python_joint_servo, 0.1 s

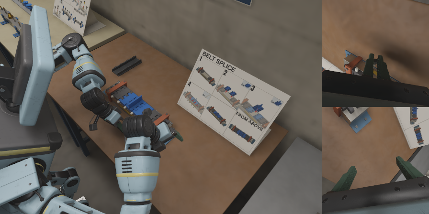R joints 118 58 -62 118 -106 100 -26, 532 -294 1040, 49 -4 -87, 86 -16 49, 100. L joints 133 13 -96 116 -107 68 -53, 438 -77 936, 36 -33 -87, -23 87 -42, 9. Torso joints 356. Base. Camera 292 -673 1789, 32 56 -76, 87 -49 0
right.servo_j([2.065, 1.006, -1.078, 2.053, -1.843, 1.742, -0.454])
right.gripper.move(0.100)
left.servo_j([2.327, 0.220, -1.675, 2.021, -1.866, 1.192, -0.921])
left.gripper.move(0.009)
torso.move(0.356)
base.move(0.000, 0.000, 0.000)

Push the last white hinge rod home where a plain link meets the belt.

left.servo_j([2.325, 0.227, -1.675, 2.011, -1.863, 1.188, -0.938])
left.gripper.move(0.000)
